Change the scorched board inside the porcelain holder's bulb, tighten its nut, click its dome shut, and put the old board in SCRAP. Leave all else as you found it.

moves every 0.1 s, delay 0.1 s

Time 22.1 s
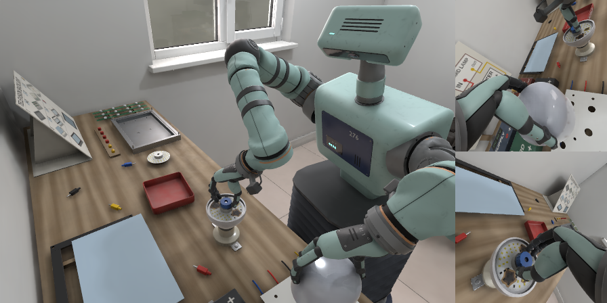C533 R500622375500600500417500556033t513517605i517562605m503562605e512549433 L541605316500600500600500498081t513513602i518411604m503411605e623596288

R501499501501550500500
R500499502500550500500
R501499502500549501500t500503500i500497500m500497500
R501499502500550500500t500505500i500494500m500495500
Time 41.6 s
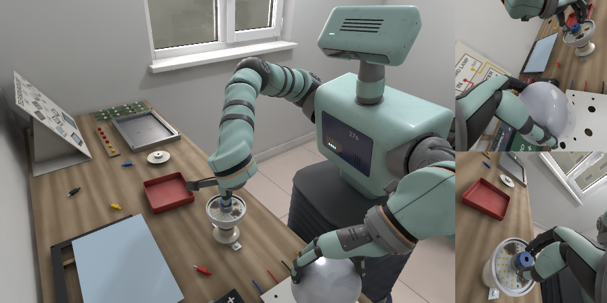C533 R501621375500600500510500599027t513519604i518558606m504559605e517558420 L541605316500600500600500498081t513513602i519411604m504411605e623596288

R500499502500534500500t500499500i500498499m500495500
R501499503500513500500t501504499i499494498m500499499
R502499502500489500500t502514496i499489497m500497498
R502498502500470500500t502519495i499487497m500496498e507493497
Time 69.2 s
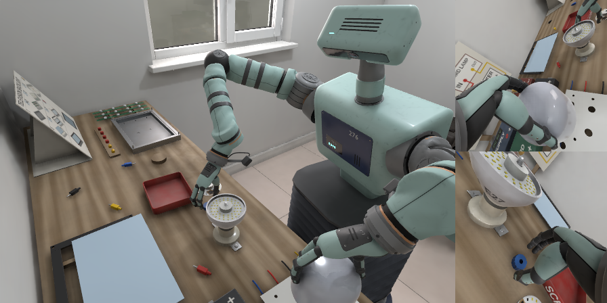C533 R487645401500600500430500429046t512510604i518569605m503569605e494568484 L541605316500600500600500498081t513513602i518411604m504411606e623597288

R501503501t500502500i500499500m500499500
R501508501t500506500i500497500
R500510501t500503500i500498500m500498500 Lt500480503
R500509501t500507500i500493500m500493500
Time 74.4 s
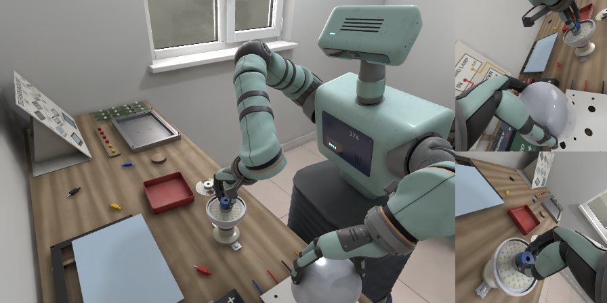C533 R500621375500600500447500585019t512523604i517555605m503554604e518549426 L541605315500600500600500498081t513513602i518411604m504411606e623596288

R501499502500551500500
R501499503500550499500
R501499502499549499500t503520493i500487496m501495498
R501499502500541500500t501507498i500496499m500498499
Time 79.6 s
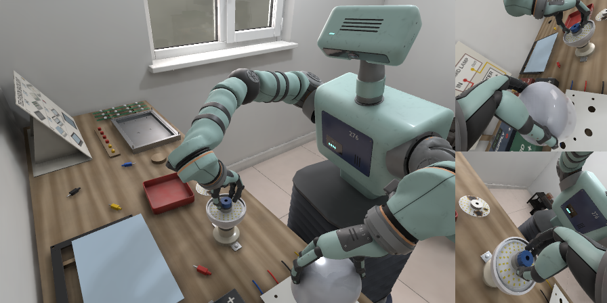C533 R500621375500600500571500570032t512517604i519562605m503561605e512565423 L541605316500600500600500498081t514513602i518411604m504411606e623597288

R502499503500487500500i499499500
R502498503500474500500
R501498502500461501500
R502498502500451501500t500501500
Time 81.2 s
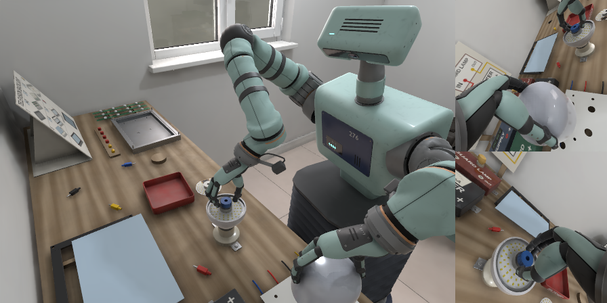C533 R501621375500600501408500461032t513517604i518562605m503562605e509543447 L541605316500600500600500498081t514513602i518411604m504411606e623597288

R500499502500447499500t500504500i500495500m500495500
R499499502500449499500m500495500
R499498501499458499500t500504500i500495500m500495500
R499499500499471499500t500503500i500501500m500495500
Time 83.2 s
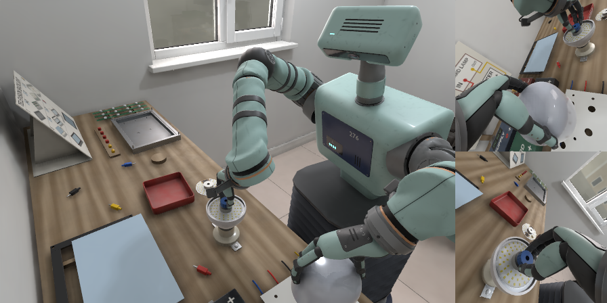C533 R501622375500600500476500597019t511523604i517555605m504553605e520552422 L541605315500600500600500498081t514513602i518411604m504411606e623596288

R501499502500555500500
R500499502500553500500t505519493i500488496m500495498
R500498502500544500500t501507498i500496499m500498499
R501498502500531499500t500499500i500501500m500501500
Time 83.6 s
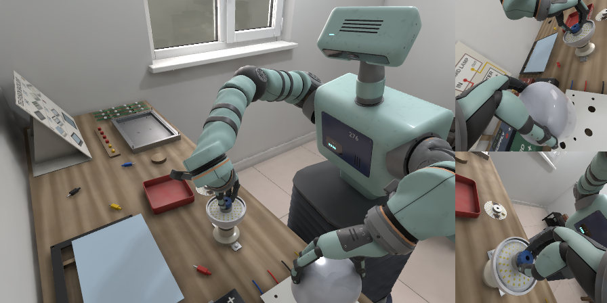C533 R501622375500600500553500585019t512523604i518556605m503554605e516563420 L541605316500600500600500498081t514513602i518411604m504411606e623596288

R501499502500506499500t500498500
R501499502499481500500t501498500i499501500m500501500
R502498502499462501500t501498500i500502500m500502500
R502498502500451500500t501495500i500505500m500505500
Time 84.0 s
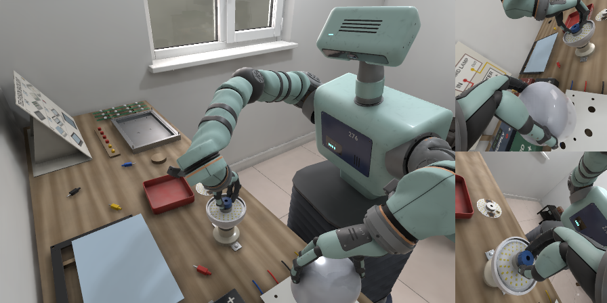C533 R500622375500600500549500587024t511521604i517558605m503556605e514564420 L541605316500600500600500498081t514513602i518411604m504411606e623597288

R501499503501448500500i500505500m500506500
R501499503500447500500t501497500i500503500m500504500
R501498502500446500500i500499500
R501498502500447500500i500499500
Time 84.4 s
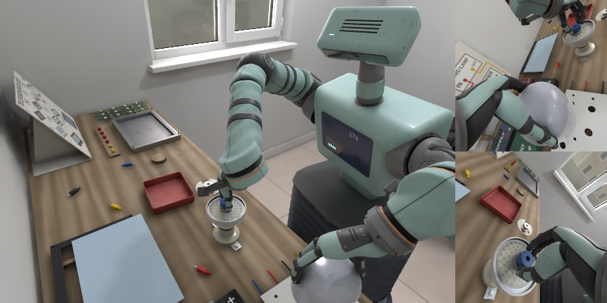C533 R500622375500600500470500595033t512517604i517563605m503561605e519555421 L541605316500600500600500498081t514513602i518411604m504411606e623596288

R500498501499447500500e490484522
R500498501499447500500
R501498502500448500500
R501499502500448500500
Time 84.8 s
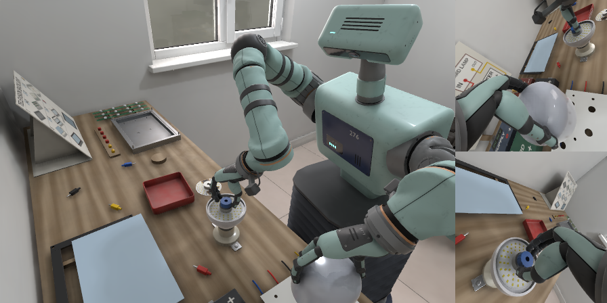C533 R500622375500600500409500542032t512517604i517562605m503561605e516546431 L541605316500600500600500498081t514513602i518411604m504411606e623596288

R500498501499447500500
R500498501499447500500
R500499501500447499500
R500499502500447499500t500502500i500498500m500497500
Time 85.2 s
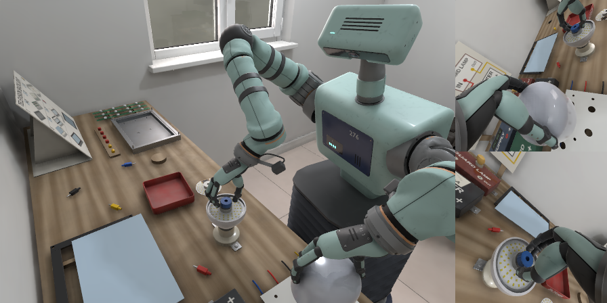C533 R500621375500600500408500462032t512517604i517562605m503561605e508543447 L541605316500600500600500498081t514513602i518411604m504411606e623597288

R500499502500447499500t500507500i500495500m500495500
R500499501500449499500
R499499501499458499500t500503500i500495500m500495500
R499499501498469499500t500503501i500501500m500495500
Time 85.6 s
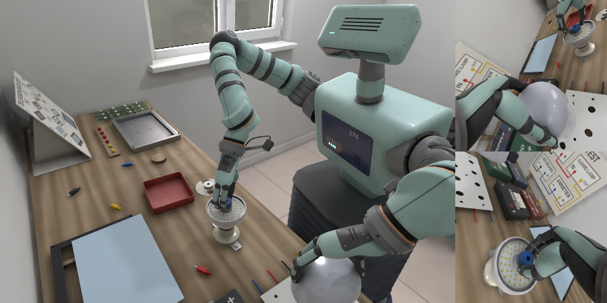C533 R501622375500600501463501407023t513522604i517558605m503557605e500549464 L541605316500600500600500498081t514513602i518411604m504411606e623597288

R499498501499483500500t500503499i500496499m500499499
Rt501514496i500491497m501497498
Rt501518494i500488497m501496498
hold
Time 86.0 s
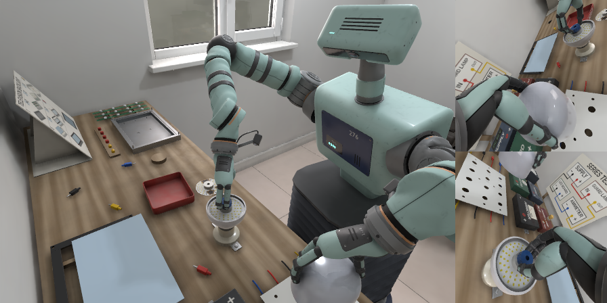C533 R500622375499600500484500401021t513523604i518557605m503555605e498553468 L541605316500600500600500498081t514513602i518411604m504411606e623597288

R501498500500502499500t501519494i499487497m500494499
R501499501500512499500t501517495i499488497m500495499
R501499501500524500500t501519493i499488496m500495498
R501499501501537500500t502520493i499487496
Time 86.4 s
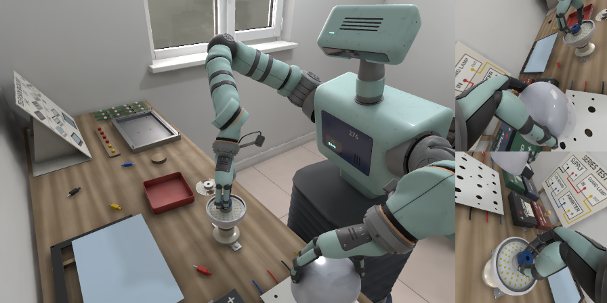C533 R500622375501600500471500404020t513523604i518556605m503554605e499552467 L541605316500600500600500498081t514513602i518411604m504411606e623597288

R501499501500547500500t502521493m500494498
R500499501500551501500t503523491i499485495m500493497
R500499501500551501500t504525490i499484494
R500499502500551500500
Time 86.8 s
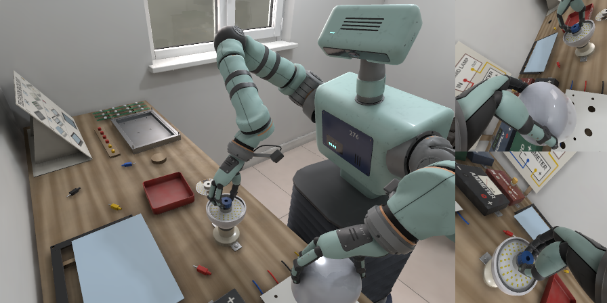C533 R501622375500600500416500446019t512523604i517556605m503554605e504545456 L541605316500600500600500498081t514513602i518411604m504411606e623597288

R500499502500552500500
R500499502501552500500
R500499502501551500500
R501499502500551501500
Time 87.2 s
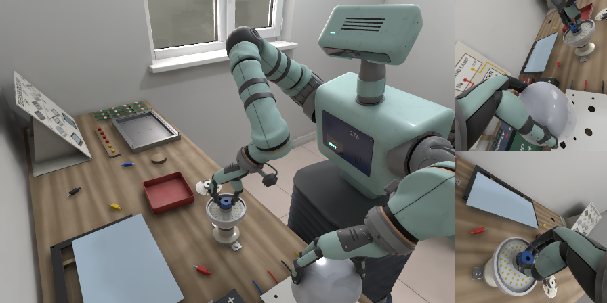C533 R500622375501600500403501522019t512523604i517555605m503554604e513543438 L541605315500600500600500498081t514513602i518411604m504411606e623596288

R501499503500551501500
R501499503500551500500
R501499502500550500500
R501499503500550500500
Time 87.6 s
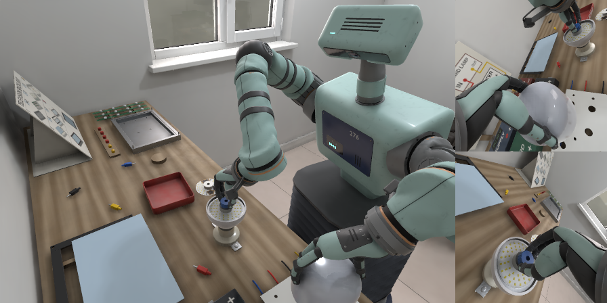C533 R500622375500600500448500585019t513524604i517556605m503554604e519549425 L541605315500600500600500498081t514513602i518411604m504411606e623596288

R501499503500550500500e497528485
R501499502500550500500
R501499502500549500500t502519494i500488497m501495499
R502499503500541500500t500507498i500496499m500498499
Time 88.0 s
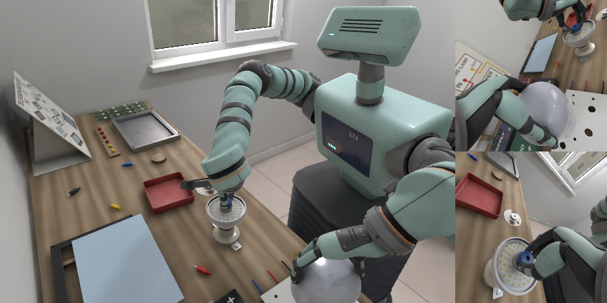C533 R500622375500600500523500597019t513524604i517556605m503554604e518559419 L540605316500600500600500498081t514513602i518411604m504411606e623596288

R502499503499528500500t500499500i499500500m500500499
R501499502499504500500t500499500i499501500m500501500
R501499502500480500500t500499500i500502500m500502500
R502499502500463500500t500498500i500502500m500503500
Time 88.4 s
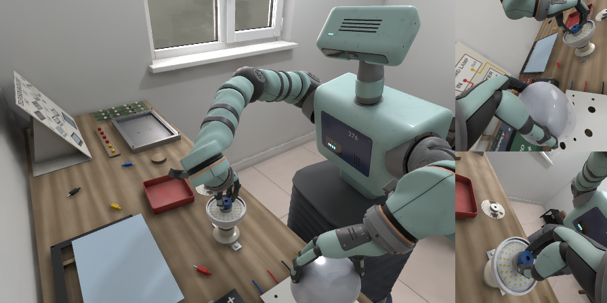C533 R500622375500600500546500589023t513521604i517558605m503555604e515563420 L541605316500600500600500498081t514513602i518411604m504411606e623596288

R501499502500453500500t500495500i500504500m500505500
R500499503500450500500t500496500i500504500
R500498503500449500500m500503501
R500498502500449500500i501500500m501502501e495483517
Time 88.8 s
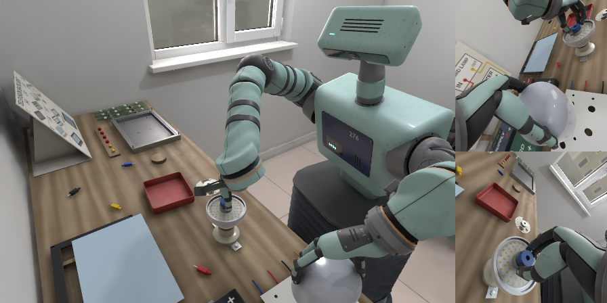C533 R501622375500600500477500597031t512517604i517562605m503560605e519556420 L541605315500600500600500498081t514513602i518411604m504411606e623596288

R501498502500449500500
R500498501499450500500
R500498501499450500500
R501499502500450500500
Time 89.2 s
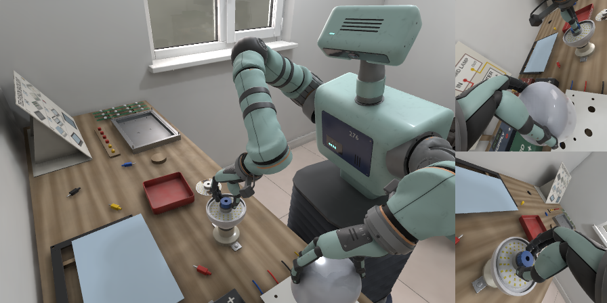C533 R500622375500600500414500552032t512517604i518561605m504561605e516548429 L541605316500600500600500498081t514513602i518411604m504411606e623597288

R501499502500450500500
R500498501499450500500
R500498501499450500500
R500499502500450499500
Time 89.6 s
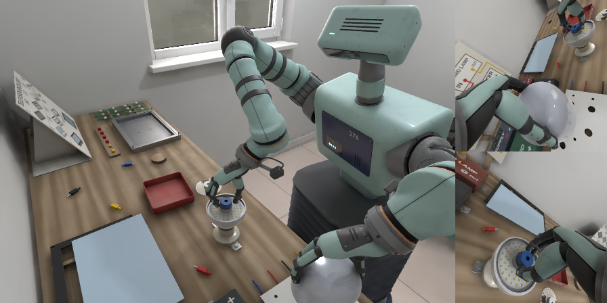C533 R501622375500600500403500476032t512517604i518561605m504561605e509544444 L541605316500600500600500498081t514513602i518411604m504411606e623597288

R500499502500449499500t500503500i500497500m500497500
R500499501500449499500t500505500i500495500m500495500
R499499501500452500500i500495500m500495500
R499498501499460499500t500504500i499500500m500495500
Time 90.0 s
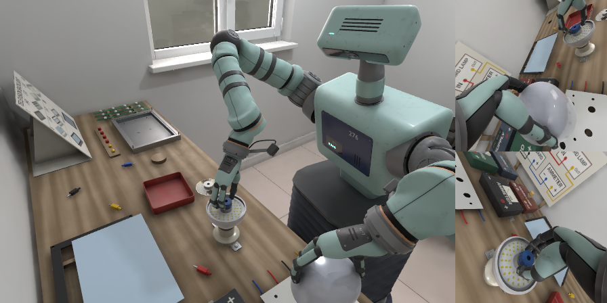C533 R501622375499600501449501414026t513520604i518559605m504558606e501549462 L541605316500600500600500498081t514513602i518411604m504411606e623597288

R499498501499473499500t500503501i500501500m500500499
R500499501499497499500t500503501
R501499501500520499500t501507498i500493498m500497498
R501499501500538500500t501513495i500488497m500494498
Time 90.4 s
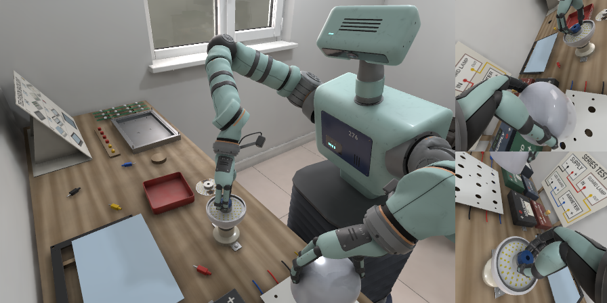C533 R500622375500600500470500405023t512522605i518559606m504557605e499553468 L541605316500600500600500498081t514513602i518411604m504411606e623597288

R500499501500550500500t502516494i499487496m500492498 Lt497480503
R500498501500554500500t502517494i499487496
R501498501500555501500t503520493i499486496m500493498
R501498501500555501500t504523492i499485496m500492498
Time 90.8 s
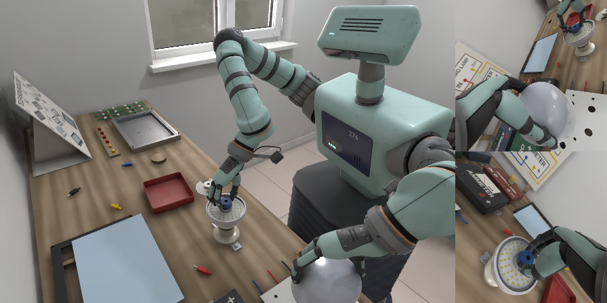C533 R500622375501600500414501449019t512523604i518556605m503555604e504546456 L541605316500600500600500498081t513513602i518411604m504411606e623597288

R500498501500555501500t504524491i499484495m500492497
R500498501500555501500
R501498502500556501500
R501498502500555500500
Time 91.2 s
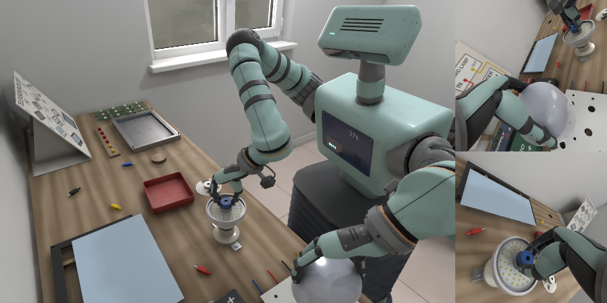C533 R500622375500600500404500529019t511523604i517555605m503553604e513544437 L541605316500600500600500498081t513513602i518411604m504411606e623596288

R500499502500554500500
R500498502500554500500
R501498502500554500500
R501499502500554500500
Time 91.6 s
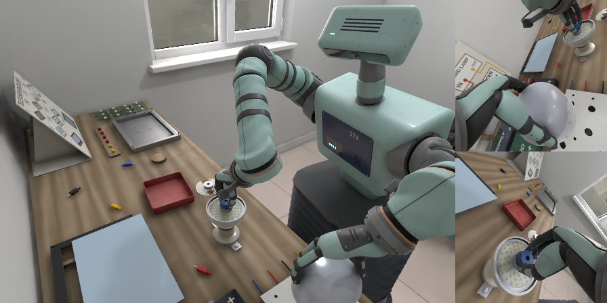C533 R501622375500600500458500591018t511523604i517555605m503553604e518551424 L541605315500600500600500498081t513513602i518411604m504411606e623596288

R501499502500554500500
R501498502500553500500
R501499502500551500500t503519493i500488496m501495498
R501499502500543500500t501507498i500496499m500498499
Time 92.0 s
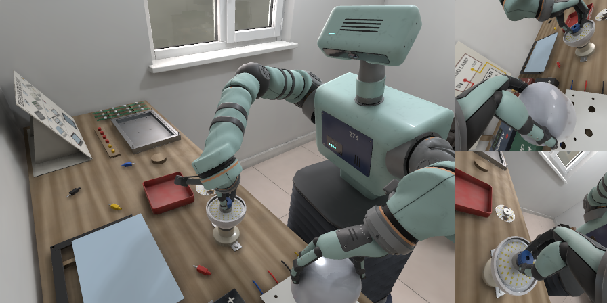C533 R501622375500600500538500592018t511523604i517556605m503553604e517561419 L541605316500600500600500498081t513513602i518411604m504411606e623596288

R501498502500532500500t500499500i500501500m500501500 Lt499480503m501514501
R501498503500517500500t500499500i499501500
R501498503500505500500t500498500i499502500m500502500
Rt501498500i500502500m500502500
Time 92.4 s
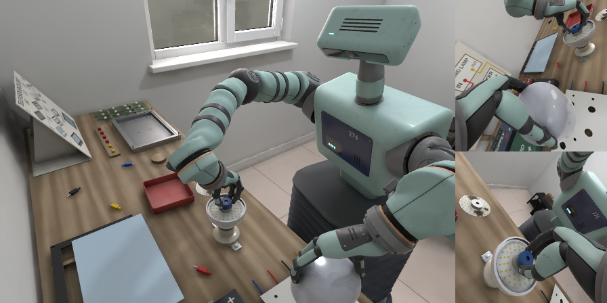C533 R500622375500600500571500570023t511521604i518557605m503555605e512565423 L541605316500600500600500498081t513513602i518411604m504411606e623596288

Rt501495500i500505500m500505500
R501499502t502496500i500504500m500505500
Ri500502500
R502499502500493500500t501499500
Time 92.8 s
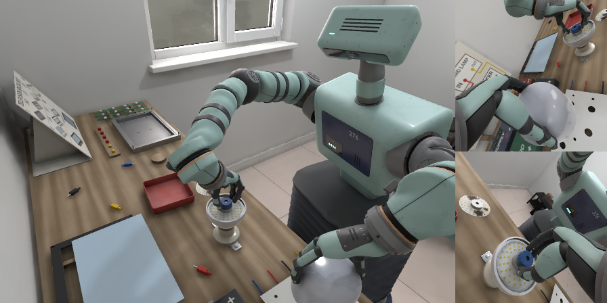C533 R500622375500600500571500570031t512517604i517562605m503560605e512565423 L541605316500600500600500498081t513513602i518411604m504411606e623596288

R502499502500481500500m501501501
R501498502500468500500
R502499502499455501500
R502499503500448501500 Lt500481503
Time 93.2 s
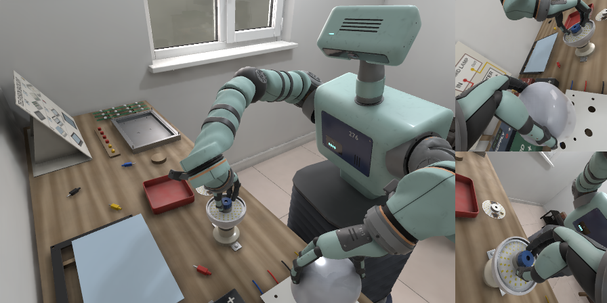C533 R500622375500600500541500591033t513516604i517562605m503561605e516563419 L541605316500600500600500498081t513513602i518411604m504411606e623596288

R501498503500447500500
R500498503500447500500e501481509
R500498502500447500500
R500498501500447500500
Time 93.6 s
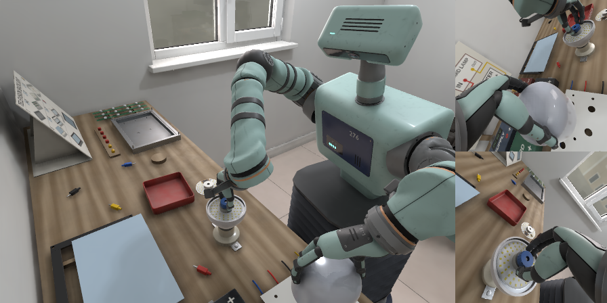C533 R500622375500600500460500592033t513516604i517562605m504561605e519554421 L541605316500600500600500498081t514513602i518411604m504411606e623596288

R501498502500447500500
R501498502499447500500
R500498501499447500500
R500499501500448500500e480497536
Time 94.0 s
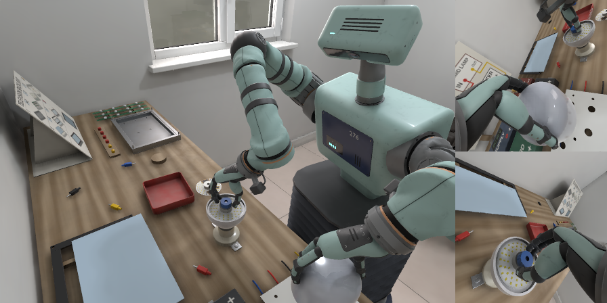C533 R500622375500600500405500532033t513516604i517562605m504561605e515545432 L541605316500600500600500498081t514513602i518411604m504411606e623597288

R501499502500448500500
R501499501500447499500
R500498501500447499500
R500498502499447499500t500505500i500495500m500495500
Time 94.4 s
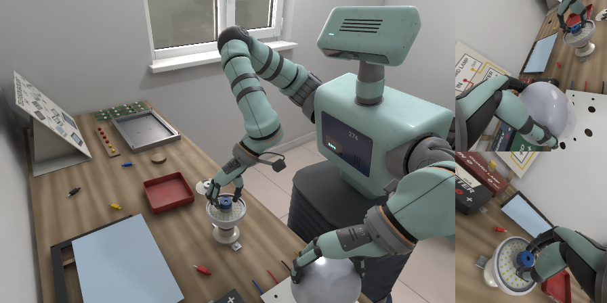C533 R501622375500600501412500452033t513516604i517562605m504561605e507544450 L541605316500600500600500498081t514513602i518411604m504411606e623597288

R500499502499447499500
R499499501499453500500i500495500m500494500
R499499501499463500500t500503501i501500500m500495500
Rt500503501i500501500m500500499
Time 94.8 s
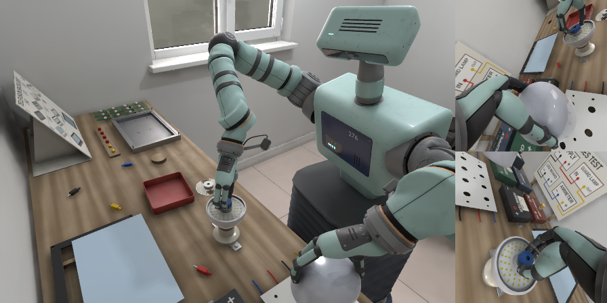C533 R501622375499600500469500405024t513521604i517558606m504556606e500551466 L540605316500600500600500498081t514513602i518411604m504411606e623597288

R500499501500509499500t500499500i500499500m500499499
R501499501501530499500t501509497i499492498m500496498
R501499501500545499500t502519494i499485496m500492498
R500499501500553500500t503525490i499481493m500490496
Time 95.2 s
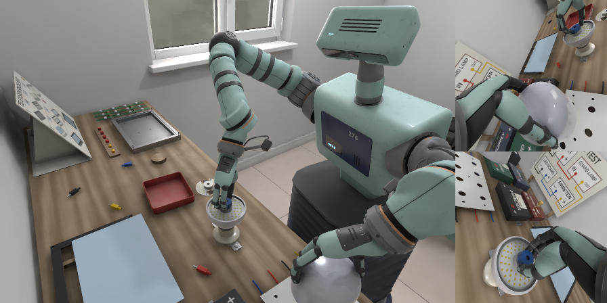C533 R501622375500600501450501414021t513523604i518557605m503555605e500550465 L541605316500600500600500498081t514513602i518411604m504411606e623597288

R500498501500554501500i499482494
R500498501500555501500t503524491m501490497
R500498502500555501500t502522492i500484495m501492497
R500498502500555501500t502525490i500483494m501491497
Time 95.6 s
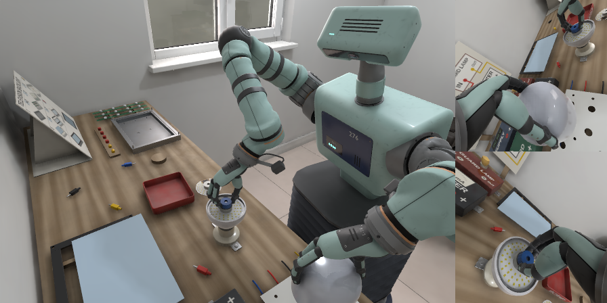C533 R500622375501600500402501478019t513523604i517556605m503553605e507544448 L541605316500600500600500498081t514513602i518411604m504411606e623597288

R501498502500554500500
R501498502500554500500
R500499502500553501500
R501499502500553501500
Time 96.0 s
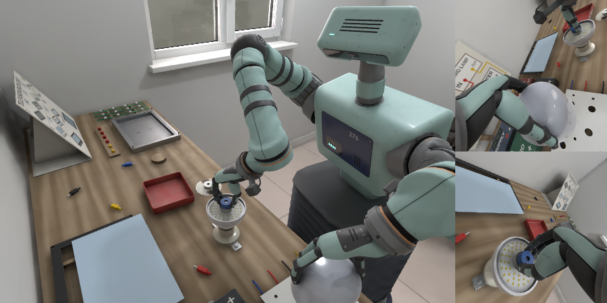C533 R500622375500600500419500559019t512523604i518555605m503553605e516546431 L541605315500600500600500498081t514513602i518411604m504411606e623596288

R501498502500553500500
R501499502500553500500
R501498502500553500500
R501498502500553500500e493529492
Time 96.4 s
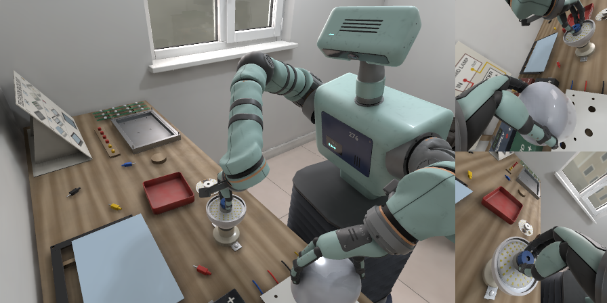C533 R500622375500600500489500599018t512523604i518555605m503553605e519554421 L541605316500600500600500498081t514513602i518411604m504411606e623596288

R501499502500553500500
R501499502500547500500t502513496i499492497m500495498
R501499502500537500500t500499500i500499500m500499500
Ri500501500m500501500
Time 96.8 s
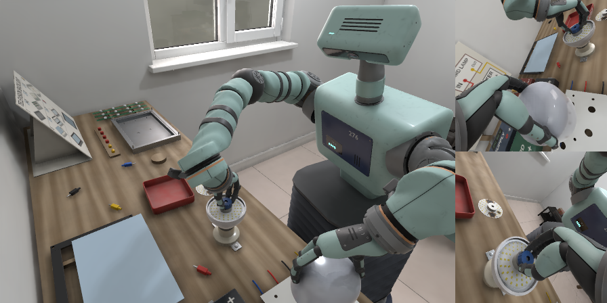C533 R500622375500600501560499580019t512523604i518556605m503554605e515565420 L541605316500600500600500498081t514513602i518411604m504411606e623596288

R502498502499492500500t500498500i500501500m500501500
R502499502499470500500t500498500i500502500m500502500
R501499502500455501500t500498500i500502500m500503500 Lt498480503m502514501
R501499503500448501500t500496500i500505500m500507500
